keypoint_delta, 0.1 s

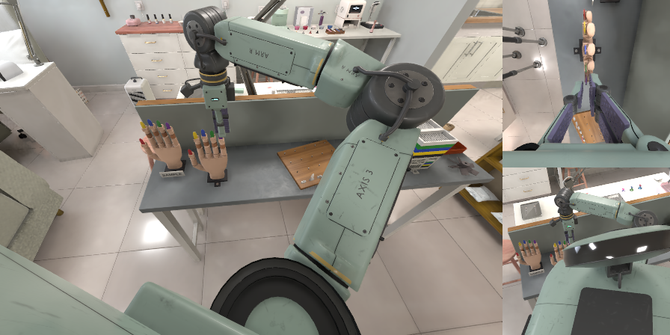R -89 338 447, 0 100 0, -7 0 100, 10. Base. Camera 566, 0 75 66, 100 0 0

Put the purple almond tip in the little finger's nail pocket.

R500486500500499500500499500 B500500500
